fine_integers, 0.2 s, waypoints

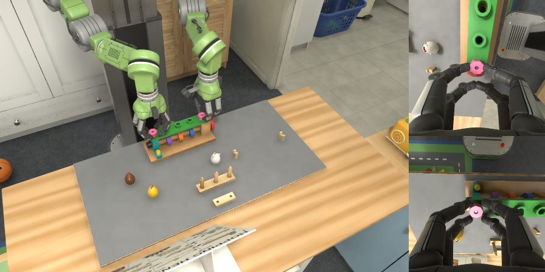R 447 -89 112, 0 0 -100, -6 100 0, 17, tips 18 -16 146, 18 16 147, -18 16 146, -18 -16 146. L 440 103 111, -1 0 -100, -100 -9 1, 19, tips 19 17 145, 18 -18 145, -18 -6 141, -18 4 141. Base. Camera 1131 -249 869, -59 30 -75, 43 90 2
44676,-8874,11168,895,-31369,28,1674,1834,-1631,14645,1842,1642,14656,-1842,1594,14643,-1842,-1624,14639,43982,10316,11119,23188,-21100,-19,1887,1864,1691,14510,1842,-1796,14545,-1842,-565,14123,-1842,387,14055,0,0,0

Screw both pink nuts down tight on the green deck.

44647,-8872,11184,895,-31370,29,1632,1829,-1613,14640,1842,1619,14646,-1842,1660,14661,-1842,-1565,14625,44385,10318,11260,21094,-23265,62,397,1856,-1334,12914,1842,2507,11848,-1842,2266,12249,-1842,-2308,12278,1,4,-1
